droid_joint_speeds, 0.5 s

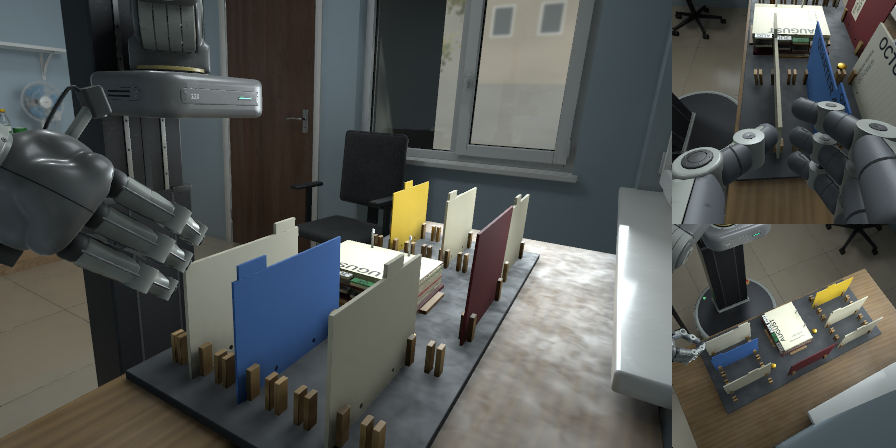R joints 38 66 -27 79 12 115 -118, 439 -308 182, 7 78 -62, 100 -8 1, 10, tips 0 -18 176, 30 16 178, 0 16 178, -30 16 178. Torso joints 886. Base. Camera 827 -574 342, -52 81 -27, 84 55 4

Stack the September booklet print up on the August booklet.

[-0.10, 0.03, 0.02, 0.16, 0.19, -0.25, 0.00, 0.93, 0.000, 0.000, 0.000, 0.000, 0.000, 0.000, 0.000, 0.000, 0.000, 0.000, 0.000, 0.000, 0.000, 0.000, 0.000, 0.000]
